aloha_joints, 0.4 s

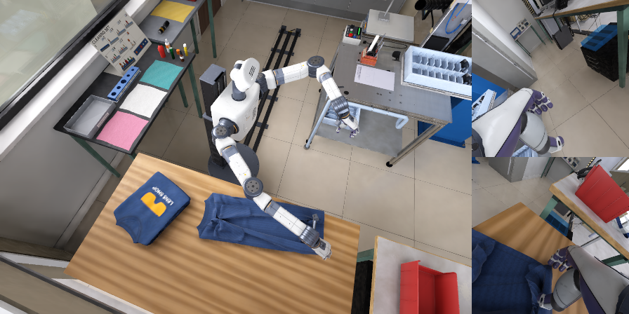R joints 87 35 -82 25 95 -59 -21, 764 -444 44, -5 -1 -100, 99 15 -5, 59, tips 14 10 124, 21 84 125, 4 84 125, -13 85 122, -28 87 109. L joints 108 40 -97 91 71 -76 63, 651 193 173, 0 0 -100, -99 -16 0, 60, tips 15 -9 124, 21 -84 125, 4 -85 125, -13 -85 122, -27 -87 109. Torso joints 553. Base. Camera 502 -797 1333, -24 41 -88, 86 50 -1
[1.894, 0.693, -1.696, 1.595, 1.248, -1.334, 1.098, 0.63, 0.015, -0.009, 0.124, 0.021, -0.084, 0.125, 0.004, -0.085, 0.125, -0.013, -0.085, 0.122, -0.027, -0.087, 0.109, 1.524, 0.604, -1.431, 0.445, 1.654, -1.025, -0.365, 0.62, 0.014, 0.010, 0.124, 0.021, 0.084, 0.125, 0.004, 0.084, 0.125, -0.013, 0.085, 0.122, -0.028, 0.087, 0.109, 0.553, 0.000, 0.000, 0.000]

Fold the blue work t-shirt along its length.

[1.893, 0.693, -1.696, 1.595, 1.248, -1.334, 1.098, 0.63, 0.015, -0.009, 0.124, 0.021, -0.084, 0.125, 0.004, -0.085, 0.125, -0.013, -0.084, 0.122, -0.028, -0.087, 0.109, 1.483, 0.588, -1.412, 0.414, 1.655, -0.991, -0.391, 0.62, 0.015, 0.010, 0.124, 0.021, 0.084, 0.125, 0.004, 0.084, 0.125, -0.013, 0.085, 0.122, -0.028, 0.086, 0.109, 0.553, 0.000, 0.000, 0.000]
